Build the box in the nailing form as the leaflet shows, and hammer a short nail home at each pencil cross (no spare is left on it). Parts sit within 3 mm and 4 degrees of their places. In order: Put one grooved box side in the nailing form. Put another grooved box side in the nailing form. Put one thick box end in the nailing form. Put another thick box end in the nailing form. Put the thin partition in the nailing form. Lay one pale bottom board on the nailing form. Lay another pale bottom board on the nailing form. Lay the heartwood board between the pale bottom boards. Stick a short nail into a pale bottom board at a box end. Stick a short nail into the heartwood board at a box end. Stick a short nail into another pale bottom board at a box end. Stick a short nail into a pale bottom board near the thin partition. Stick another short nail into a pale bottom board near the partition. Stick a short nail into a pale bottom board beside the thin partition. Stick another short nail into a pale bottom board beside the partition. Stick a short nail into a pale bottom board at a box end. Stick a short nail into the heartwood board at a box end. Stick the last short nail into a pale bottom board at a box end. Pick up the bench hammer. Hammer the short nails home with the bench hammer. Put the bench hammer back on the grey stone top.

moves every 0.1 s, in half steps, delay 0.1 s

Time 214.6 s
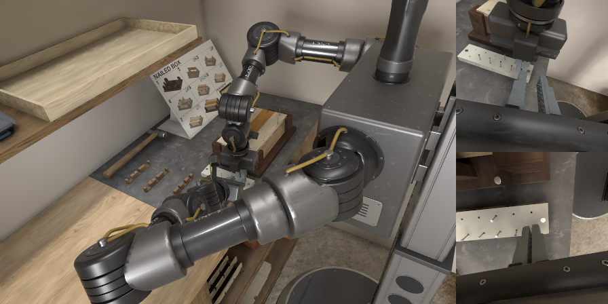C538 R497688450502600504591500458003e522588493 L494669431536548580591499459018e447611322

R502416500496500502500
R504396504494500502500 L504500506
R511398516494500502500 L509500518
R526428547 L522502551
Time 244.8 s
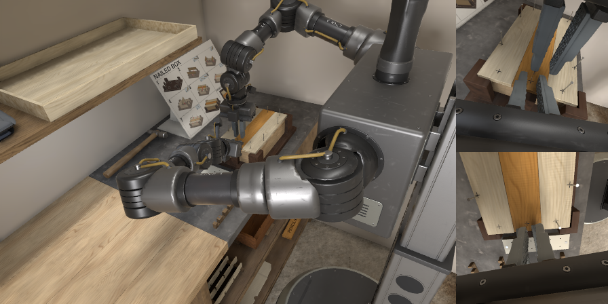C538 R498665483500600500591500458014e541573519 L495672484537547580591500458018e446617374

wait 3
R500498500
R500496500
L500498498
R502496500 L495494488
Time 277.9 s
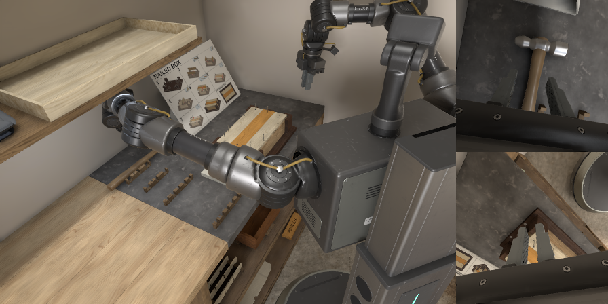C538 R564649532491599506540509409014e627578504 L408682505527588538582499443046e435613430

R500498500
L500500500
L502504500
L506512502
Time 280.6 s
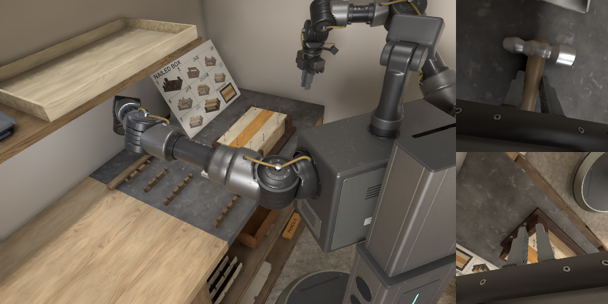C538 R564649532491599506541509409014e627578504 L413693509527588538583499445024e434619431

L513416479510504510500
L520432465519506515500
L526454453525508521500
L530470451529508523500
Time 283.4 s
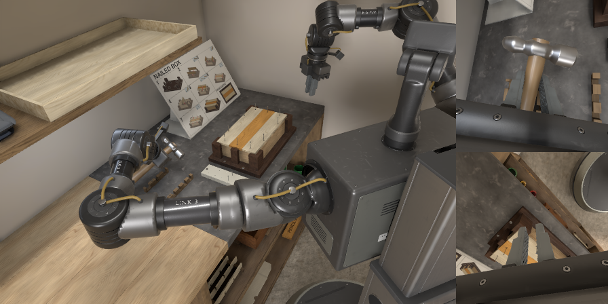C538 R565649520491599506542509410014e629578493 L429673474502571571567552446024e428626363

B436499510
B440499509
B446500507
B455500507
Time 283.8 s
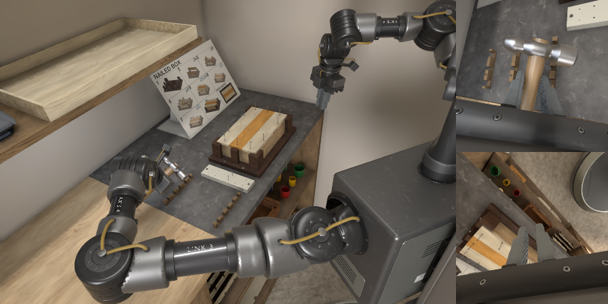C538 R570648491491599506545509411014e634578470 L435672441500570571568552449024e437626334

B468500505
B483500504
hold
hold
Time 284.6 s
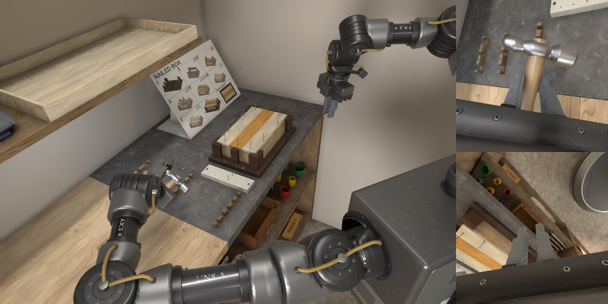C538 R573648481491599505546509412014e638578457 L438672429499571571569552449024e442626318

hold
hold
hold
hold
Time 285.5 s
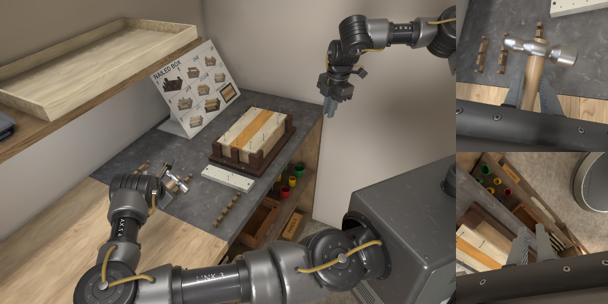C538 R572649481491599505546509412014e638578457 L438673429499571571569552449024e442625318

Re503486514 Le500478498
Re503484514 Le500472498
Re503484516 L500498498e500468500
Re501484516 Le500466500
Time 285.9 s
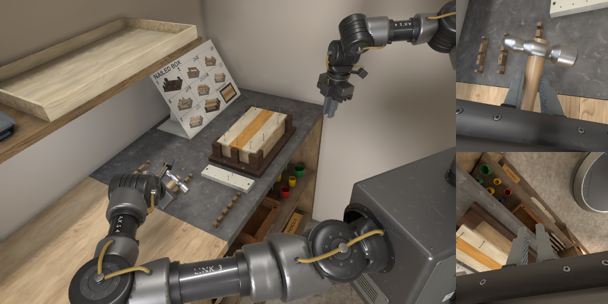C538 R573649481491599505546509412014e638575460 L438673429499571571569552449024e442620318

Re501480516 Le500466502
Re501480516 Le498462502
Re501480516 Le498462504
Re501482516 Le498460506
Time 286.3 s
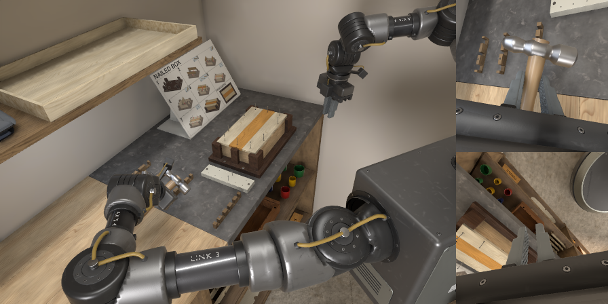C538 R573649481491599505546509412014e638571463 L438673429499571571569552449024e442614318

Re499480514 Le498460506
Re499482514 Le498460508
Re499482512 Le498462508
Re498484510 Le498466508
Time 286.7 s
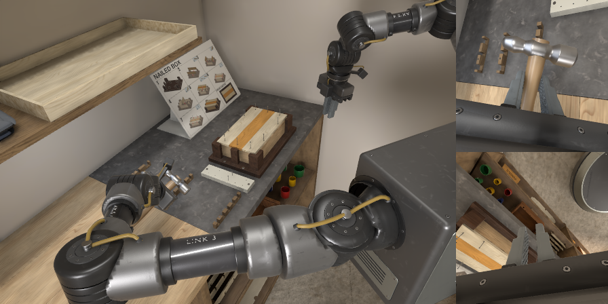C538 R573649481491599505546509412014e638568465 L438673429499571571569552449024e442606320

Re498486508 Le498472508
R500498500e498488508 Le498476506
Re498490506 L502494498
hold
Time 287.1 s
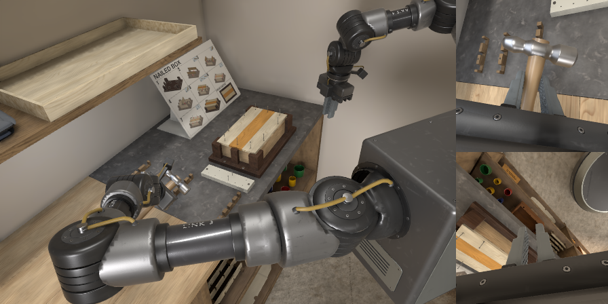C538 R572649481491599505546509412014e638565467 L438673429499571571569552449024e441600322

R502498498e500496502 Le500490502
hold
hold
hold
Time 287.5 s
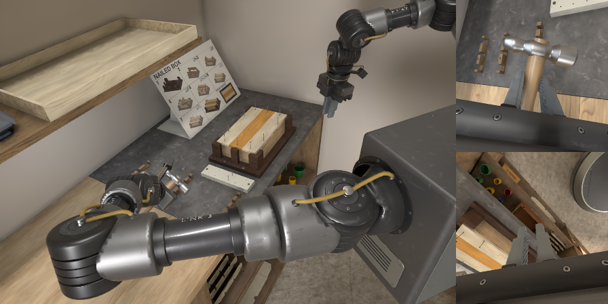C538 R572648481491599506546509412014e638564468 L438673429499571571569552450024e441598322

hold
R502496500500492506540 L516486499504508498500
R504492498503482512500 L536476498510518494500
R506486496503472522500 L560462495516530491500
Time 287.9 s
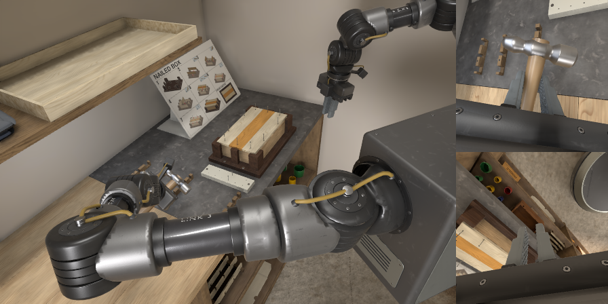C538 R572648481489599505548510413022e638564468 L440672429502570572568552448024e441598322

R506480496503464528500 L578454493520540489500
R506478496501458530500 L586450492521544487500
R506480496501456532500 L588450492521546485500
R504480494499456532500 L588450492521546485500
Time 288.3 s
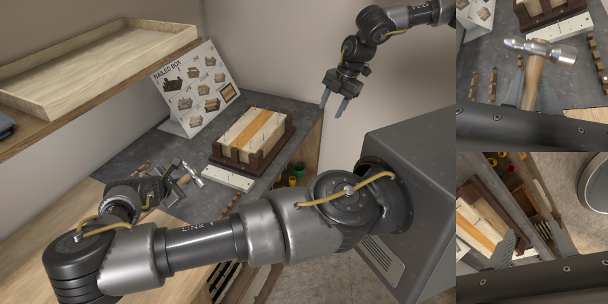C538 R573645480473596503563520425054e652565470 L452665428522561576559554440024e442599317

R506478494499458532500 L586450490521546485500
R506478492499460532500 L588448488523546485500
R508476490498460534500e568524499 L585448486523546485500
R508476490496458534500e560528499 L585450486523546485500
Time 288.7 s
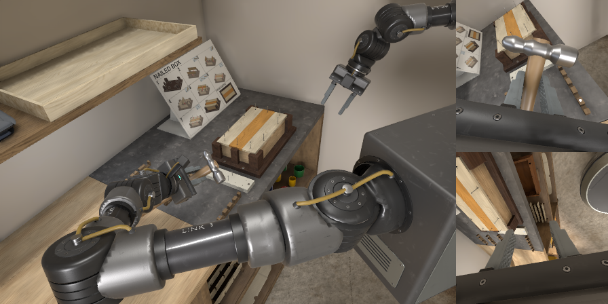C538 R574641479452587491577537447054e667570472 L471655426554545571542559431024e442599316

R508474492496458534500 L585450486521546485500
R508474492496460534500 L585450486521546485500
R510474492494462534500 L583450486521546487500
R512472489494460534500 L581452484523546487500
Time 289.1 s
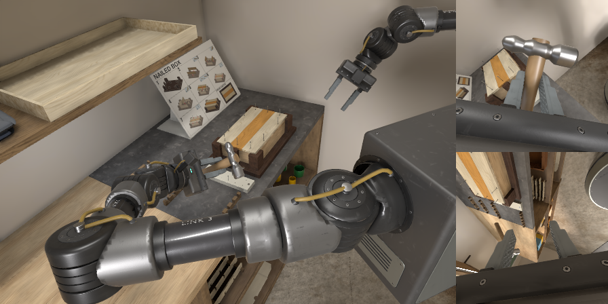C538 R575636477439574473578553468054e677576472 L487645424577529557526566430024e442599320

R511472487492460534500 L581450482523544485500
R512472489492462536500 L579452482521544485500
R511472487492464536500 L579452480521546485500
R514468489492464536500 L577452483521546485500
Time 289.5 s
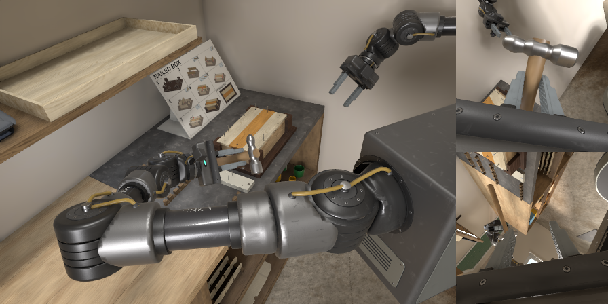C538 R577631475433557453570570484054e681582472 L502636420593515534512575435024e441598329

R516468489490464538500 L577452483521544485500
R516466489490464538500 L575452481521544485500
R517466487490466540500 L573454479521544485500
R517464487490468540500 L571454479521544485500e512496582
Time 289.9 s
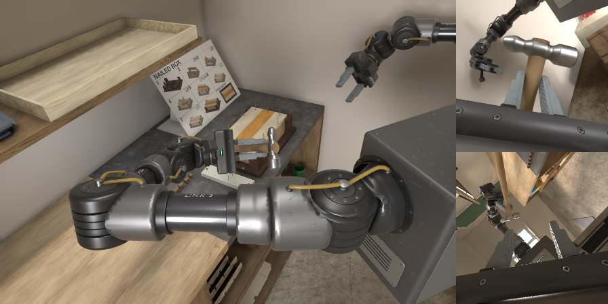C538 R580624473435537434553585495054e681587473 L517627417600503506501583444024e441598343

R519464487490468542500 L573454481523546485500
R520462489490470542500 L571454481521544487500
R520460489490472544500 L571454481521544485500
R520460489490476544500 L567456479521544485500
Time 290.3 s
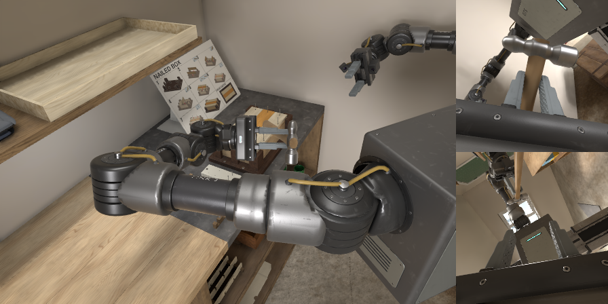C538 R584617471443514419528596497054e679594474 L531619413597496475494591458024e443597359

R519458487490480546500 L567456479523546485500
R520464491492486540500 L567458481523544487500
R516472493493490530500 L567458483521544487500
R508484496497494516500 L565458481521544487500
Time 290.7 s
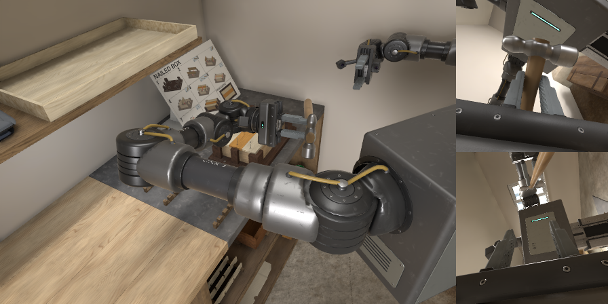C538 R588610469452495413501600494054e677603474 L544611410584493447492597475024e450597377

R502492496 L561458481521542485500e562490593
L551466484517536487500e562488579
L540476490512526491500e549492560
L522486493506514496500e527496533
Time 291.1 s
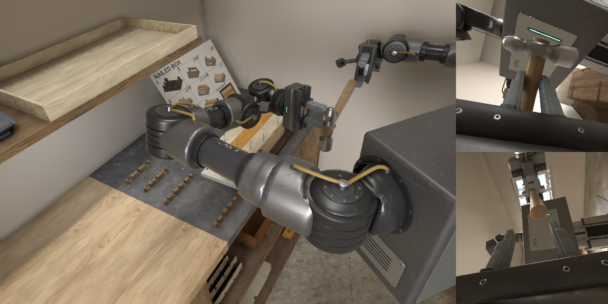C538 R588608469454492412496600493054e677606474 L555604407566496425495599490024e461595395

hold
hold
hold
hold
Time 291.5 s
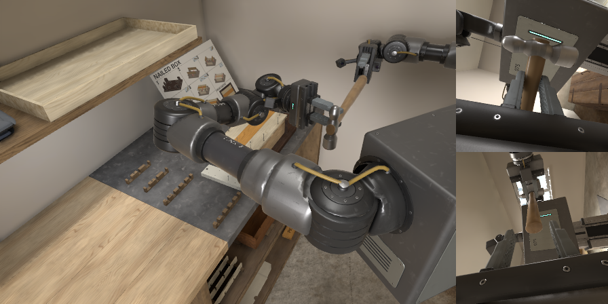C538 R588609469454492412496600493054e677606474 L556603406563497423496600493024e465594399

R499500488500502500500
R497498472500506500500 L502498500
R492496452500508500500
R489494442500510500500
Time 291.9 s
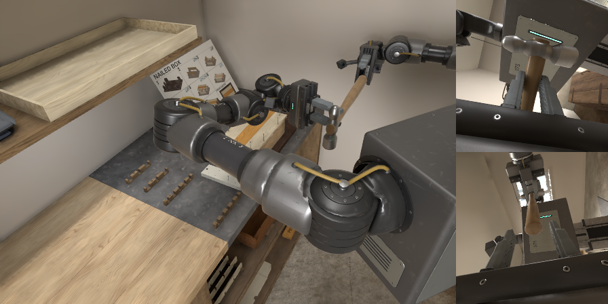C538 R588608466452492413496600493054e679607473 L556603406564496423496600492024e465594399

R481496437
R473494439500504502500
R465494439
R463494442
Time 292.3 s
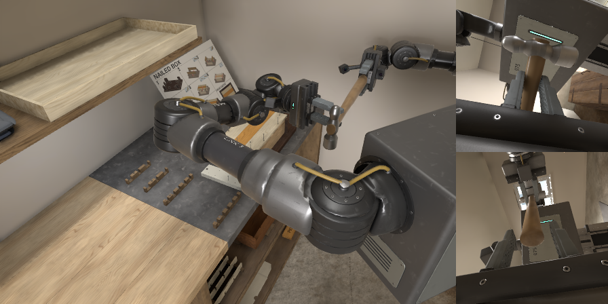C538 R584607454449491415495600493054e683612472 L557603406564497423496600492024e465594399

R468494447
R476494457e492504500
R485496471
R491498482
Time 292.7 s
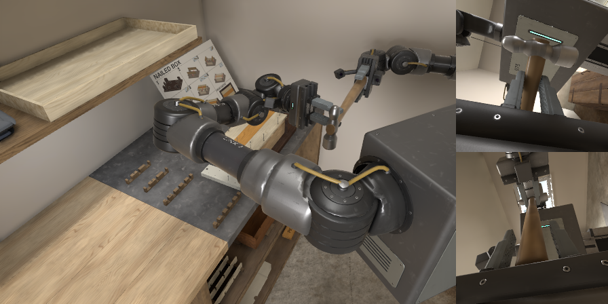C538 R578606444449491415495600493054e681614472 L556603406564497423496600492024e465594399

R496498490
R498500496
hold
R500500500
hold
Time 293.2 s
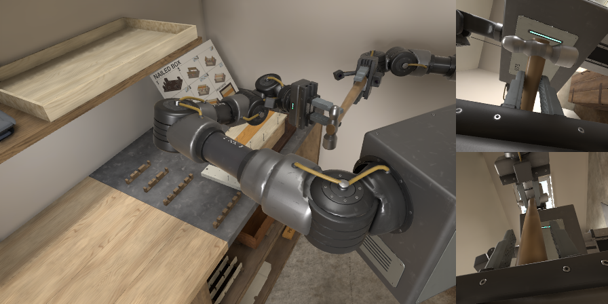C538 R577606443449491415495600493054e680614472 L556603406564497423496600492024e465594399

hold
hold
R502498500
hold
hold
R500500500
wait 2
R500500500500500500460
R500500500500500500460
R500500498500500500460
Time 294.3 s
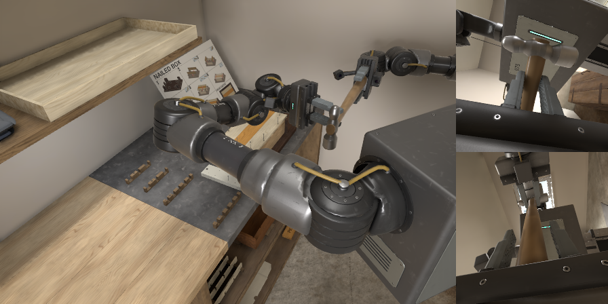C538 R577606443449491415495600493047e680614472 L556603406564497423496600492024e465594399

R502500498500500500460
hold
hold
hold
hold
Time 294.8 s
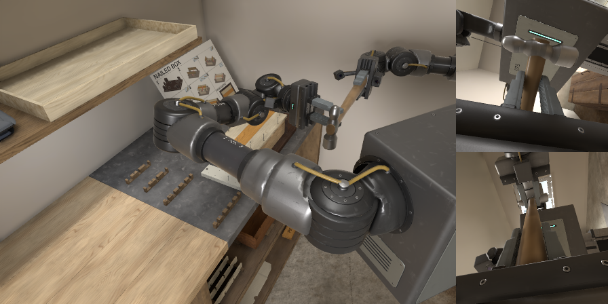C538 R577606443448491415495600493032e681614472 L556603406563496423496600492024e465594399

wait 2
L502500500500500500522
hold
L500498500
L500498498
hold
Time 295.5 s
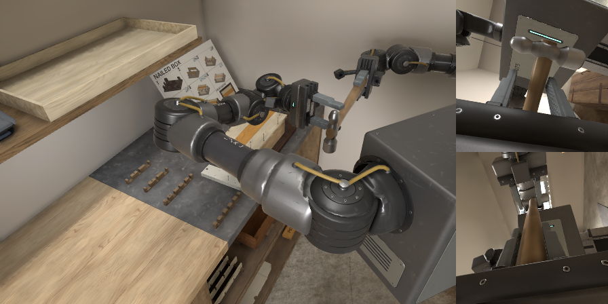C538 R577607443448494415496600495032e681612472 L557603406563497423496600492046e465594399

hold
R500496500
hold
L496500504
L489500513
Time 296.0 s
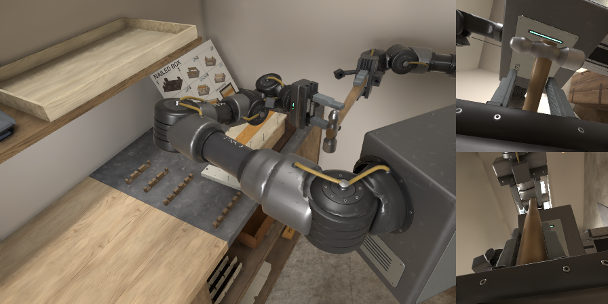C538 R577607443448494415496600495032e681612472 L557603406563496423496600492046e465594399

L479502525
L472502535
L466502544
L462502546
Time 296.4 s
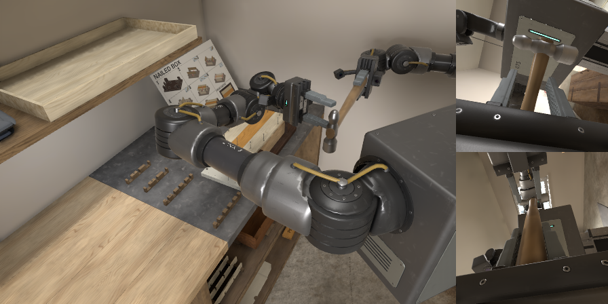C538 R577607443448494415496600495032e681612472 L552603412564497423496600492046e465599399

L466502540
L473502533
L485500521
hold
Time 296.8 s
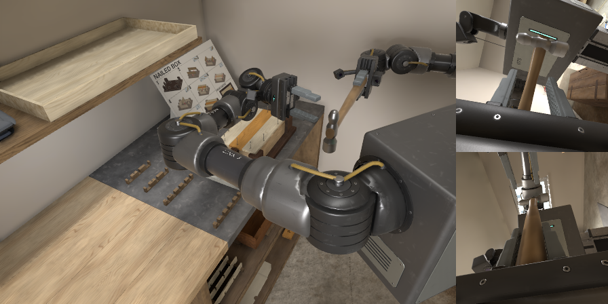C538 R577607443448494415496600495032e681612472 L546604419564497423496600492046e466607400

hold
hold
hold
hold
L491502514494500500464
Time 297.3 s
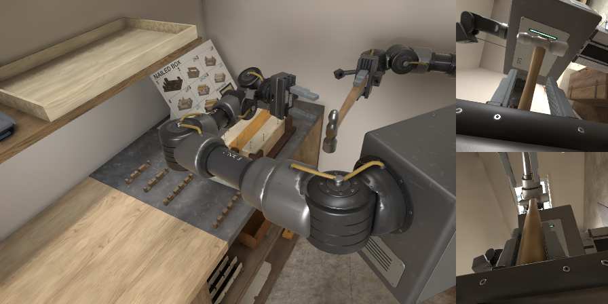C538 R577607443448494415496600495032e681612472 L546603420563496423496600492046e467608400

L483504527486498501500
L487508533468496501500
R498496500494502502500 L499510526452492502500
R498496502494508502500 L509512522442490501500
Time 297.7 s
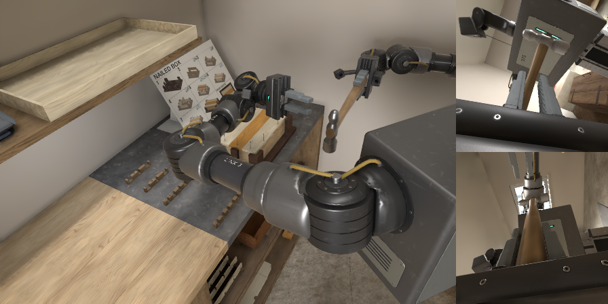C538 R577607443448494415496600495032e681612472 L543604425565486425496598479013e468616400

R496496506492516504500 L511512522440488501500
R497494512490526506500 L509514528438486501500
R497494520488532509500 L507516534438486501500
R495494524488536509500 L506518540438484499500
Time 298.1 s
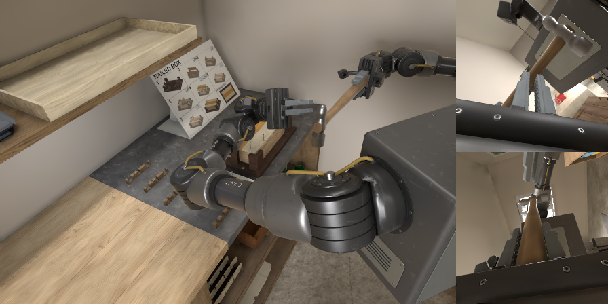C538 R576606445437491423495600493032e685615471 L545607430571460442499581442010e470635394

R495494524490536508500 L504518542440484499500
R495494524490538508500 L502518546442482499500
R495496524490538510500 L500520550440482497500
R495498526492538510500 L498524554440480497500
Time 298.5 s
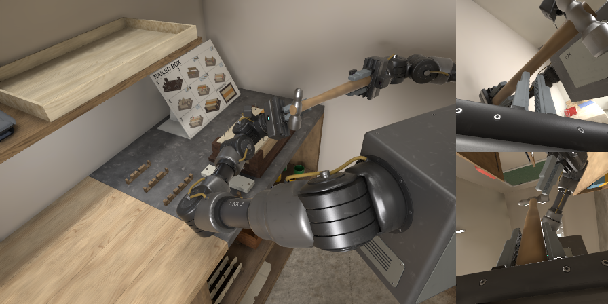C538 R575606450420486442490599491032e694620466 L546611438575441470507552415010e473650385

R495500528494536510500 L498526556440482497500
R495500530494536510500 L495526560442480495500
R495502532494536510500 L493528562440480493500
R495504532496538510500e515522483 L491530564442478493500
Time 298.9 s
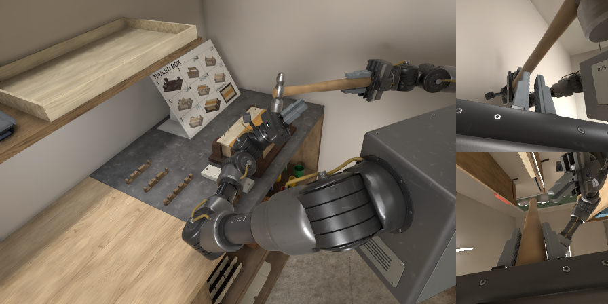C538 R573607456408482465484598492032e700624462 L545616449574433505519515403010e475660376

R495506532496538510500 L491530566440480495500
R495506532498538510500 L489532569442480493500
R495508532498536508500 L489534569442478493500
R496510534500538508500 L487536571442478491500
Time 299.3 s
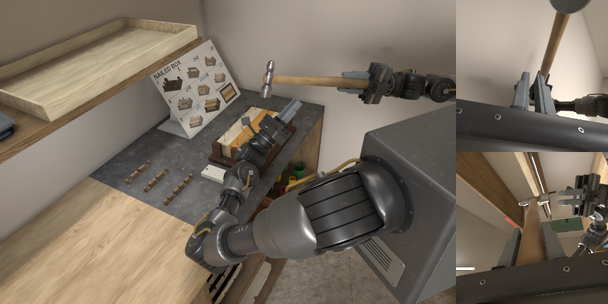C538 R572609463403479491480598496032e703627459 L543622463568439540531475408010e477665369

R496514534500536508500 L487534571442478491500
R496516534500538508500 L485538571441480489500
R495518532500538508500 L485538571441480489500
R493522532500538506500 L485538569443480488500
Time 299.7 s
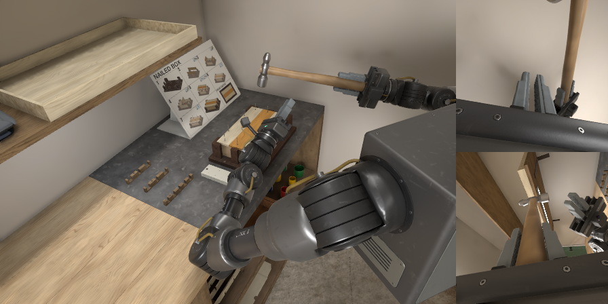C538 R572612470404478518478598502032e702634457 L540629476557456570540441430010e479667367

R493524530502536504500 L487538569443480488500
R493526530502536504500e455568484 L485542569441480487500
R495530528502538504500e447576476 L485542567441482485500
R493534526502538504500e436590467 L485542567441482485500
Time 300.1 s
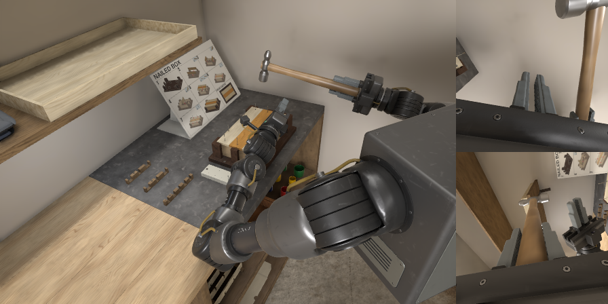C538 R570618476412479542480598507032e695645455 L537637490544482588540416463010e481667372

R495538526502540504500e424600453 L487544565441484483500
R493540524502540504500e413608440 L489544563441486483500
R493544520502540504500e403608426 L489544559441486483500
R493546516502542504500e396604416 L488542557443486480500
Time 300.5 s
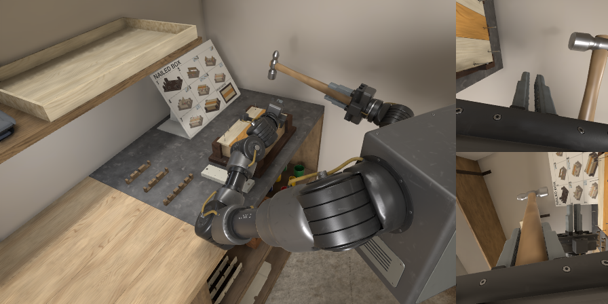C538 R570625481423480561483598510032e683661448 L535645501535509593532405497010e482661383

R492546510504538504500 L490544550443488480500
R494538506506532504500 L494536540453492482500
R496528502506524502500 L497526528463494488500
R498514500 L499514514480496493500
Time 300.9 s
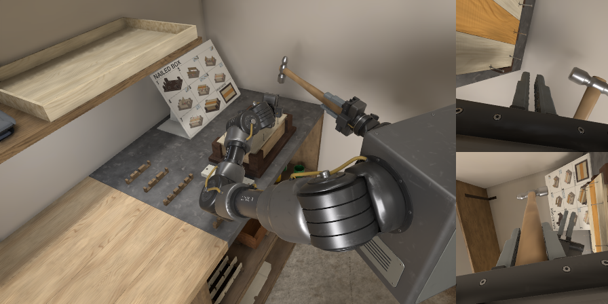C538 R568635484441482579487598513032e664678433 L533653511531537587518407533010e486651396

R498500498506504502500
L500500498498500500500
hold
hold
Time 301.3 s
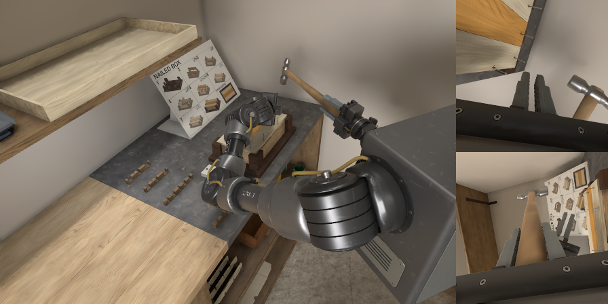C538 R568637484446482582488598514032e660681429 L532655513531544584515410541010e487648400

R500496498
R500494498506498504500
R498490496512492503500
R496502494512486499500
R496586496487488485500
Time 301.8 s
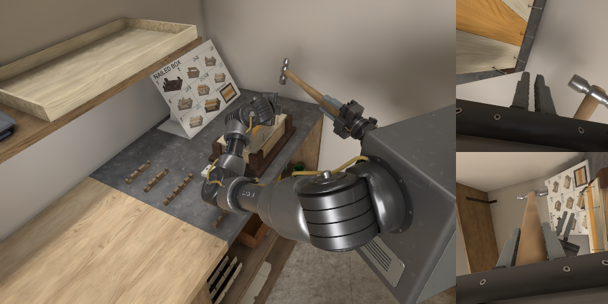C538 R568637484444481581487598515032e661680430 L532655513531544584515410541010e487648400

R498658496463494470500e539504484
R500600496477500483500
R500468498514500509500
R500392500531500521500
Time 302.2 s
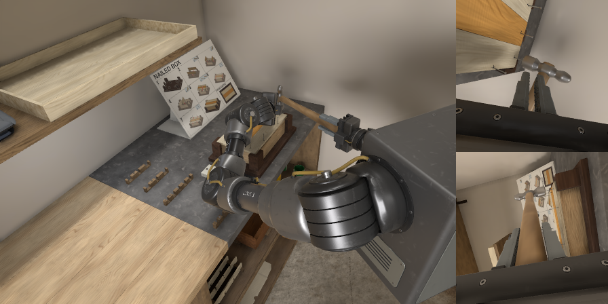C538 R567655483438501578500600500032e669679429 L533655513531544584515410541010e487648400

R502386502533500523500
R502510500502500502500e504500500
R500624498467500477500e517508485
R500600496475500483500e515508485
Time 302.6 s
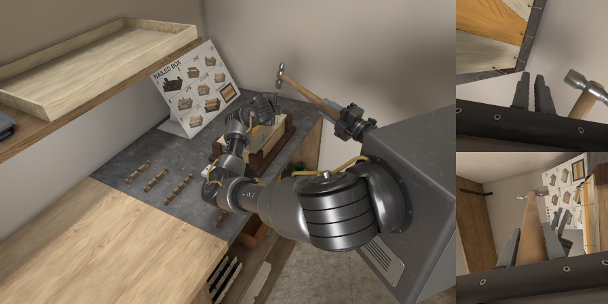C538 R567641484439484577491599513032e667678431 L532655513531544584515410541010e487648400

R502468500512500509500e498500500
R500392500533500521500e487492515
R500386500535500524500e485490517
R500510498502500502500e504502496
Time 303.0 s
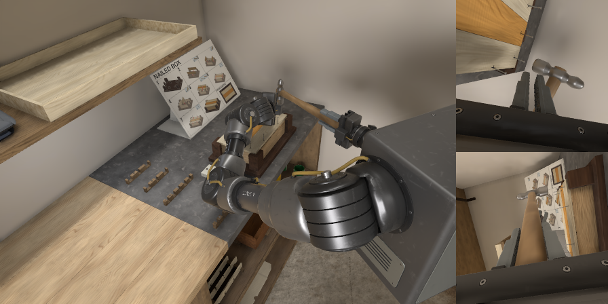C538 R567647484438490578495600508032e668679431 L532655513531544584515410541010e487648400

R500626498465500478500e517510481
R502598498475500481500e513508483
R502470500514500509500e498498500
R500394500533500521500e487492515
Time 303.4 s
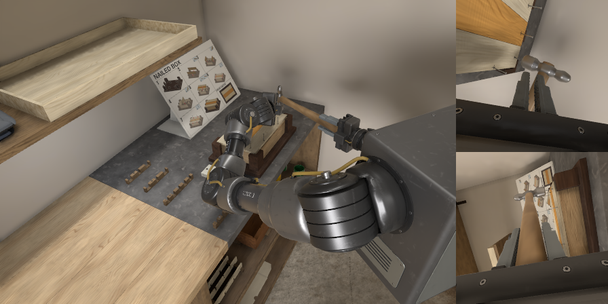C538 R567655483438500578500600500032e669679430 L532655513531544584515410541010e487648400

R500386500533500523500e485490519
R500508498500500500500e502502496
R500624496467500479500e517510479
R502594496479500487500
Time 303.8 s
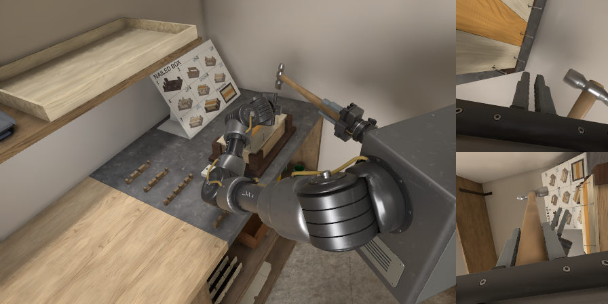C538 R567642483439484577491599513032e667678432 L532655513531544584515410541010e487648400

R502466500521500513500
R502384500541500526500
R502380498541500528500
R500520498496500498500e502502498
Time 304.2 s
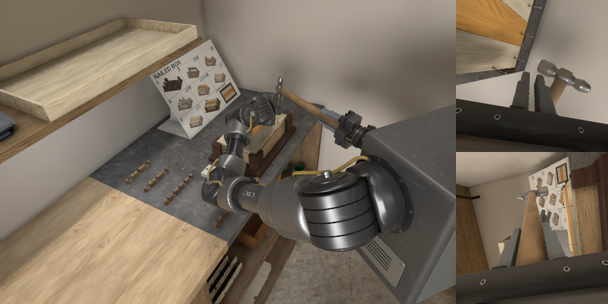C538 R567646484438485577492599512032e668679431 L532655513531544584515410542010e487648400

R498644500453500468500e513506487
R500612500465500476500e511506487
R502470500514500509500e498498500
R502384500541500526500e489492513
